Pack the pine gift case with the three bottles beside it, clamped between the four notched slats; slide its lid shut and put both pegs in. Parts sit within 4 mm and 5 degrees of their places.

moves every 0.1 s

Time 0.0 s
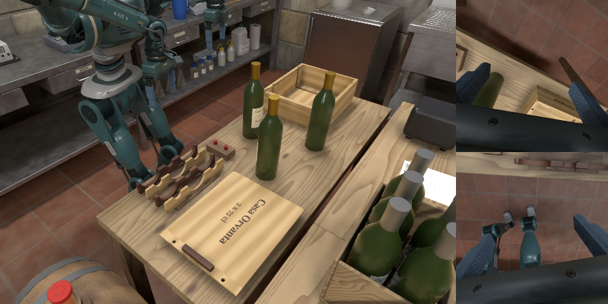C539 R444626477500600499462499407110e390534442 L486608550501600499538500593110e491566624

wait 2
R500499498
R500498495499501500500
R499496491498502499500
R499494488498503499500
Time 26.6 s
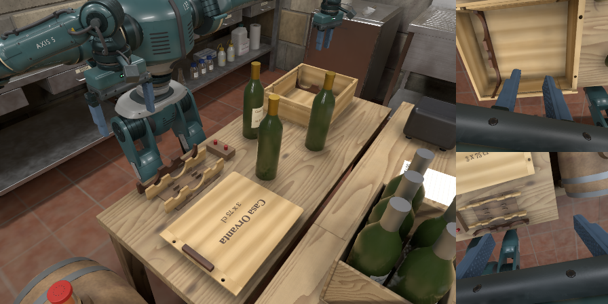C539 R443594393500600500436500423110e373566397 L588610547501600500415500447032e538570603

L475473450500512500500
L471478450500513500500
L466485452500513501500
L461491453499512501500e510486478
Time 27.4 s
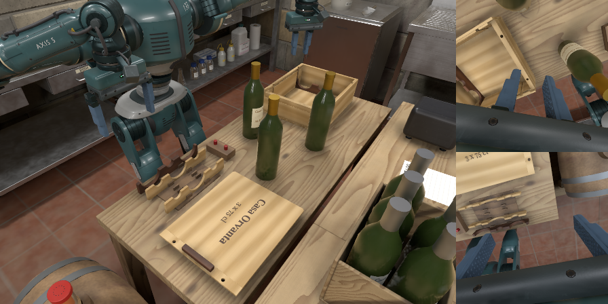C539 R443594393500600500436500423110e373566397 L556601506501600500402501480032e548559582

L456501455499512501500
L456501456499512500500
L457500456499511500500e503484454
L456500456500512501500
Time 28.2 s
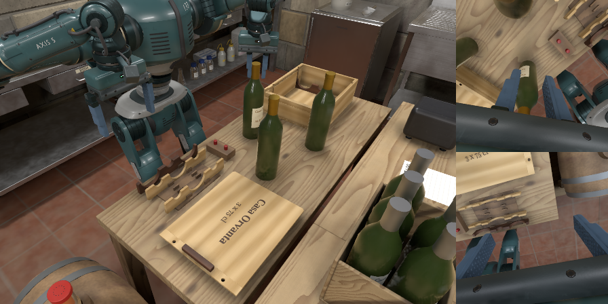C539 R443594393500600500436500423110e373566397 L517606470501600500401501516032e549551541

L454530473499513501500
L456536478499512501500e489511459
L458541483500512500500
L459544486500512500500
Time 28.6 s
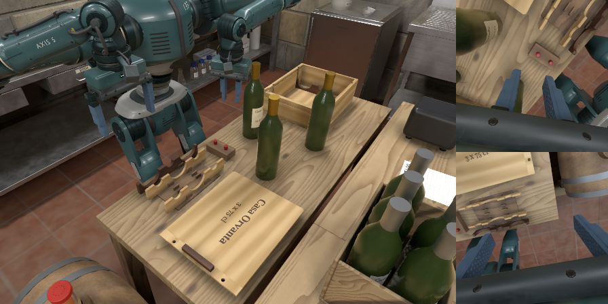C539 R443594393500600500436500423110e373566397 L498622461501600501406500534032e544556522

L459545487499512501500
L459545487499512501500
L459544487500511500500
L459544487500511500500
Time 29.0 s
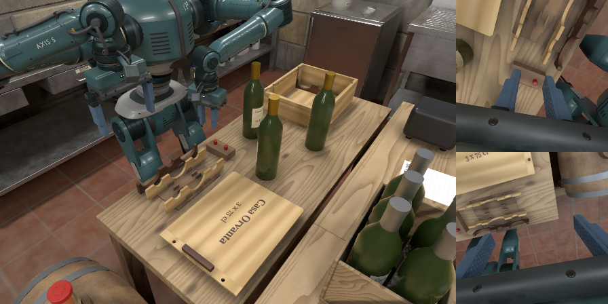C539 R443594393500600500436500423110e373566397 L480641456500600501413500550032e536566506

L462542488499511501500
L465539489499510501500
L473530491500508500500
L481520494500506500500
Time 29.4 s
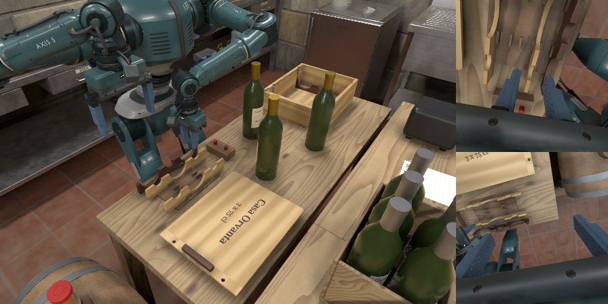C539 R443594393500600500436500423110e373566397 L467656451500600501421500562032e525577494

L491510497
hold
L500500500
hold
L500501500
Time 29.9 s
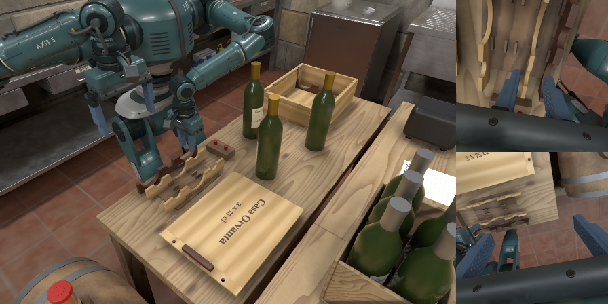C539 R443594393500600500436500423110e373566397 L465658451500600500422500563032e522579493

L500508499
L500517499
L500523499
L500525499
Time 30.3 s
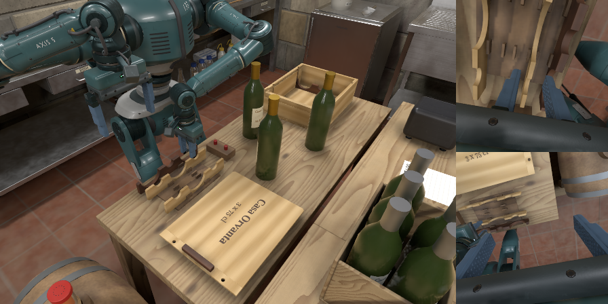C539 R443594393500600500436500423110e373566397 L465666450500600500422500562032e521583492

L500524499499500500500
L500521500
L500518500
L500516500
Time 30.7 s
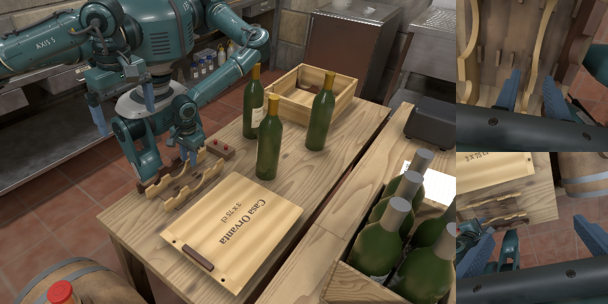C539 R443594393500600500436500423110e373566397 L465675450500600500422500563032e520588492

L500510500
L500503500
hold
L500500500500500500468
hold
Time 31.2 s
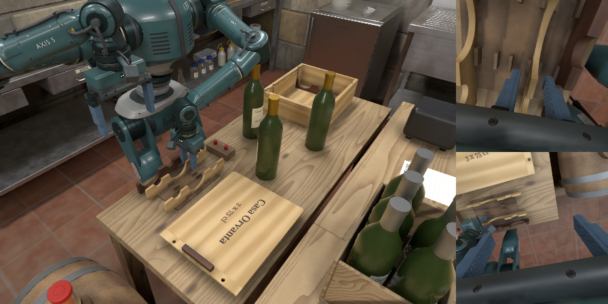C539 R443594393500600500436500423110e373566397 L465676450500600500422500563030e519590492

hold
hold
hold
hold
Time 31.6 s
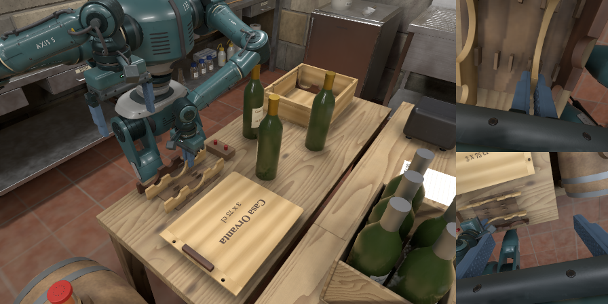C539 R443594393500600500436500423110e373566397 L465676450500600500422500563007e519590492

hold
hold
L500489500
L500477500
L500470500e506479501
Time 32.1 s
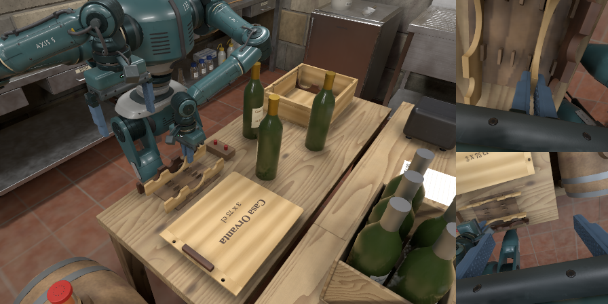C539 R443594393500600500436500423110e373566397 L465670450500600499422500563007e520587492

L501468500e505479501
L502464500e507477503
L504460502501502500500
L509453506501506500500
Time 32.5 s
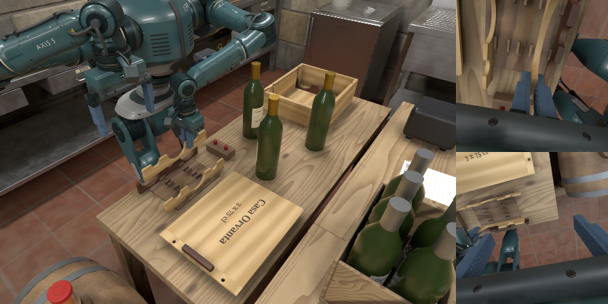C539 R443594393500600500436500423110e373567397 L467654451500600500423500564007e523577493

L514445510500509500500
L519441513500511500500
L521441514500513500500
L521441514501514500500
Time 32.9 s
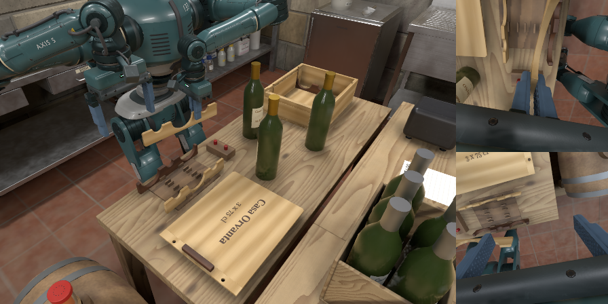C539 R443594393500600500436500423110e373567397 L474628456500600499436501577007e531563502

L522441514501514500500
L522442514500513500500
L524443515500513500500
L529447519501515500500
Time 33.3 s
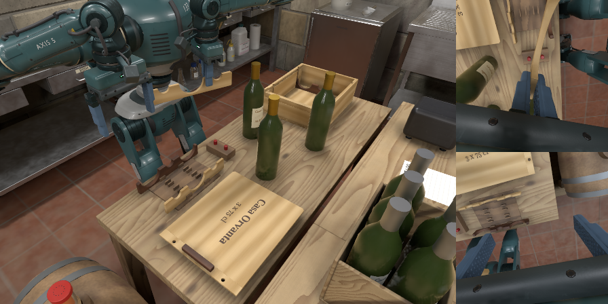C539 R443594393500600500436500423110e373567397 L484603463500600499453501588007e538553514

L535453523501515500500
L542464528500515500500e519492542
L548475532500515500500
L552486534501515500500
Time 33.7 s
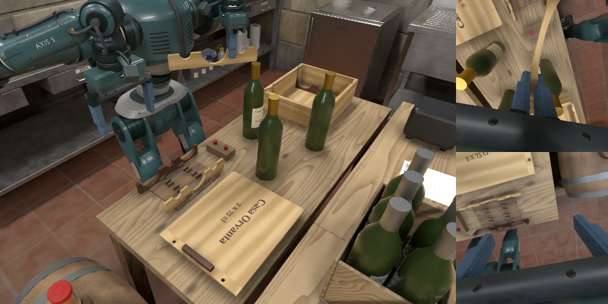C539 R443594393500600500436500423110e373566397 L503589476500600499474501597007e546549532

L553496535501514500500e514506556
L554500536501514500500e510506558
L554500537500514500500e505507557
L554501536500513499500e501508553
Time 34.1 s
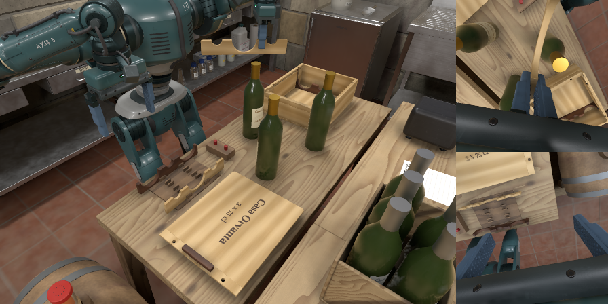C539 R443594393500600500436500423110e373566397 L526588491499600499495501600007e551553557

L554501536500513499500e499512548
L553502536501514500500e498516542
L553506535501514500500e496517537
L552514534500515500500
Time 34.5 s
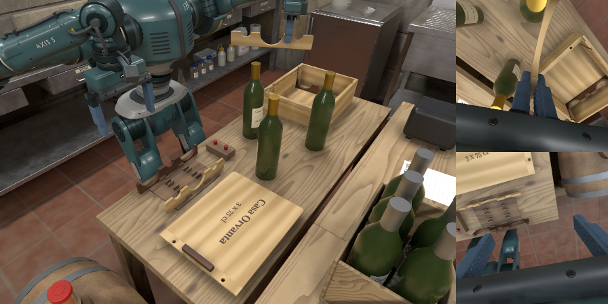C539 R443594393500600500436500423110e373566397 L549590506499600500515500599007e550559576

L550523533500515500500
L545535530500515499500
L539544526500515499500
L533552522501515499500
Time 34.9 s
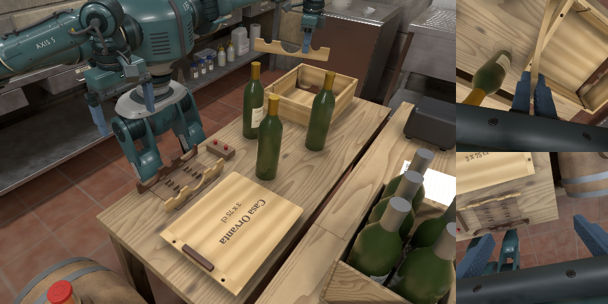C539 R443594393500600500436500423110e373566397 L567605519500600500537501593007e547568588

L529555519501514500500
L527557517500514500500
L525556517499513500500
L522553516500512500500
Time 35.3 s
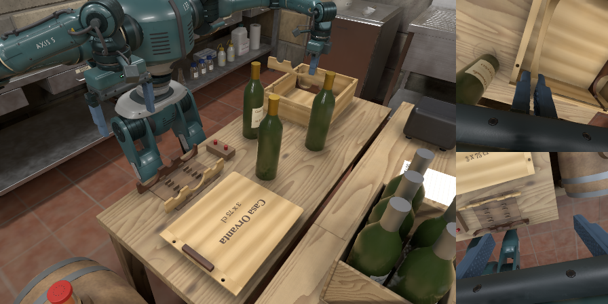C539 R443594393500600500436500423110e373566397 L579630527499600500555500584007e545576593

L519549513500510499500
L512538507500506499500
L504526503
L500513500500501500500
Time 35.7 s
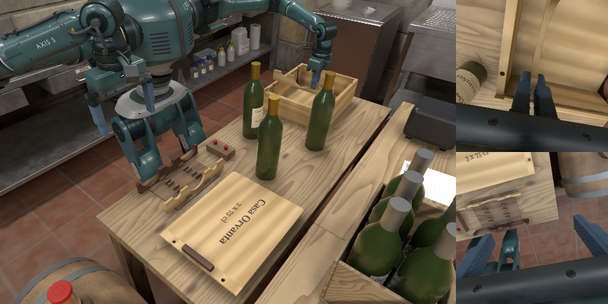C539 R443594393500600500436500423110e373566397 L583644529500600500561500579007e545580593

hold
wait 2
L500501500
L500503500
L500505500
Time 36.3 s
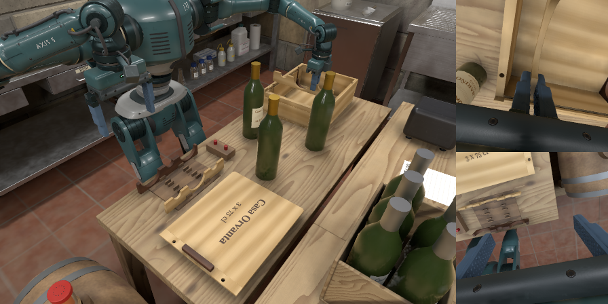C539 R443594393500600500436500423110e373566397 L583645529500600500561500579007e545580593

L500506500499500500500
L500506500
L500505500
L500505500
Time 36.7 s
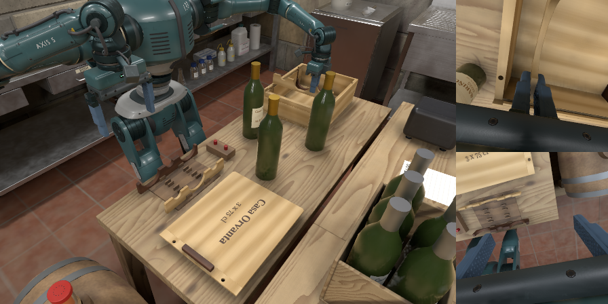C539 R443594393500600500436500423110e373566397 L583648529500600499561500579007e545581593

L500505500
L500505500
L500506499
L500506500
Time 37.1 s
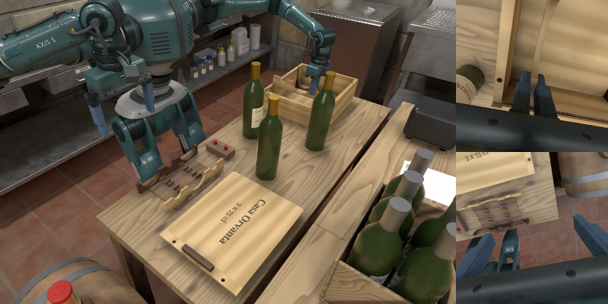C539 R443594393500600500436500423110e373566397 L583650529500600499561500579007e545581593

L500506500
L500504500
hold
hold
hold
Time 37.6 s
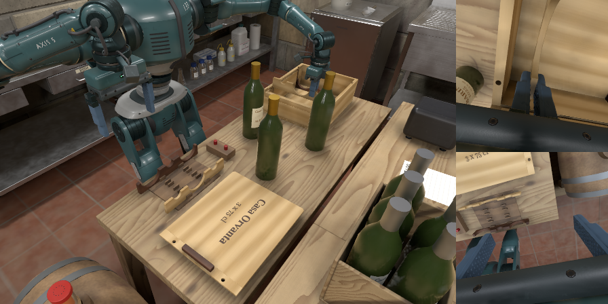C539 R443594393500600500436500423110e373566397 L583652529500600500561500579007e545582593

L500510500
L500521500e502502496
L500528501
L501529500500499499500
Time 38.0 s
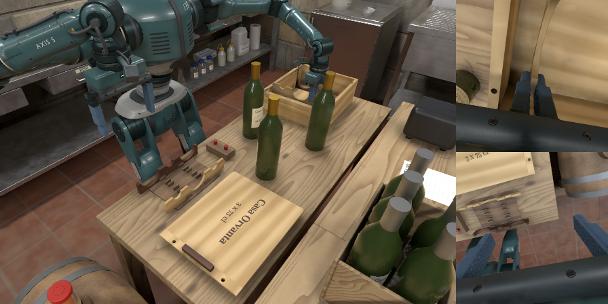C539 R443594393500600500436500423110e373566397 L583659529500600499561500579007e546583591

L500530500
L499529500
L499524500
L500518500
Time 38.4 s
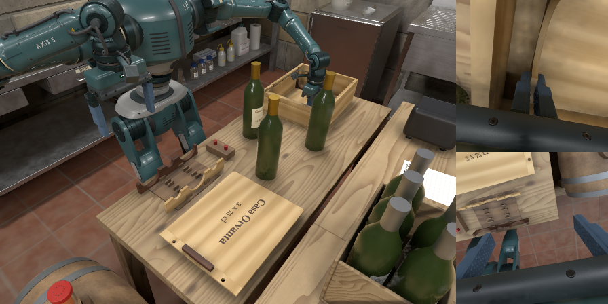C539 R443594393500600500436500423110e373566397 L583672529501600500561500579007e547587588

L500513500
L500509500
hold
hold
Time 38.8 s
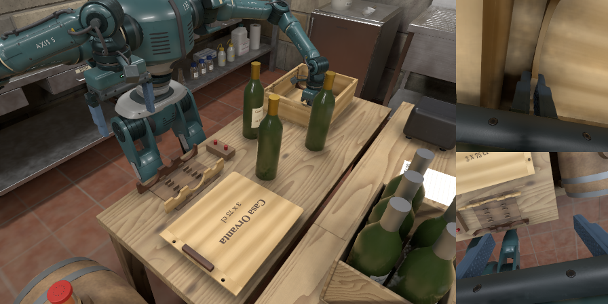C539 R443594393500600500436500423110e373566397 L583676529501600500561500579007e547588587

hold
L500500500500500500515
hold
hold
hold
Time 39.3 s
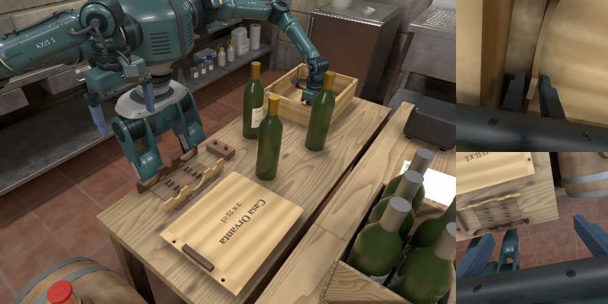C539 R443594393500600500436500423110e373566397 L583676529501600500561500579022e547588587

hold
hold
L500495500
L500485500
L500473500
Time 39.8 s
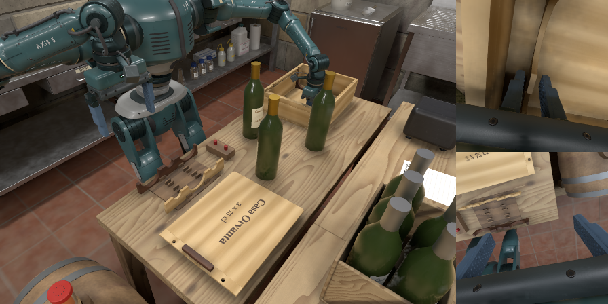C539 R443594393500600500436500423110e373566397 L583673529501600500561500579022e547587588

L500464500
L500456500
L500450499
L495452498500497504540
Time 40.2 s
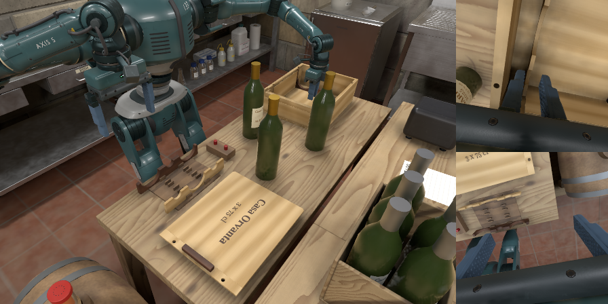C539 R443594393500600500436500423110e373566397 L583652529501600499560500580022e545582592

L487461495499493511540
L479474492498488517540
L473487489498485520540e504495494
L471493487498483522540e503499494
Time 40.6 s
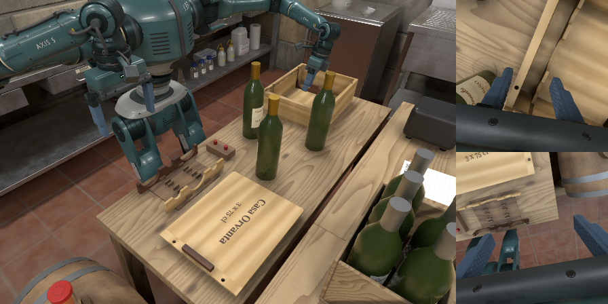C539 R443594393500600500436500423110e373566397 L573642525476597494542516589057e546580592

L471494487497483523540e502503496
L470495487498483524540
L470494487499483524540
L470493487500484525500
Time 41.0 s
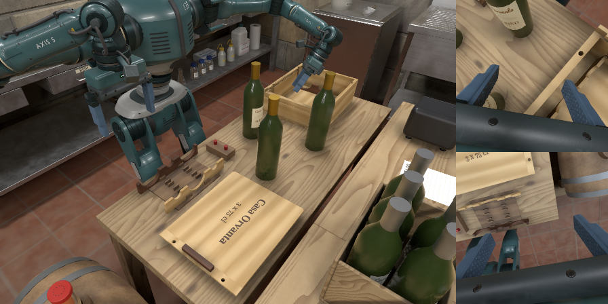C539 R443594393500600500436500423110e373566397 L560639520447583482511528596093e547581590

L470492488502486525500
L471491488504488525500
L471491488505489526500
L472491488505489527500
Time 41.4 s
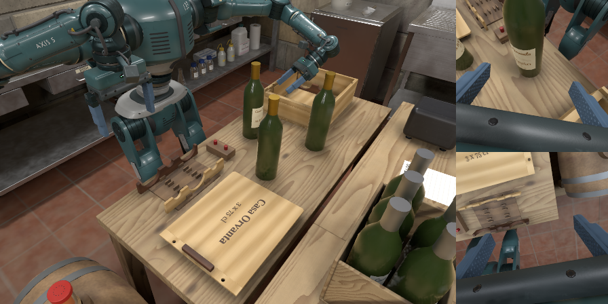C539 R443594393500600500436500423110e373566397 L548636515423559474483520597110e547585588

L474491488505490526500
L476492489505491524500
L479493491505492521500
L484495493504494516500
